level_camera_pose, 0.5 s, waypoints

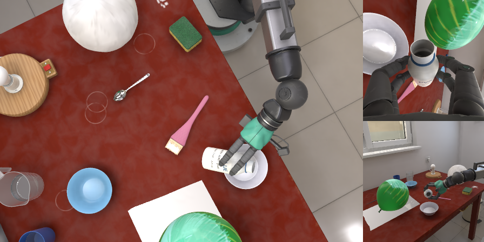R 140 931 0, -49 59 -64, -46 -80 -38, 49, tips 19 -33 146, 18 33 146, -18 33 146, -18 -34 146. Camera 1823, 0 99 12, 100 0 0
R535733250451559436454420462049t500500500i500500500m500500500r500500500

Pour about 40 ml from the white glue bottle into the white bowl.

R535733250451559436461419456035t500518496i500473493m500474493r500527493
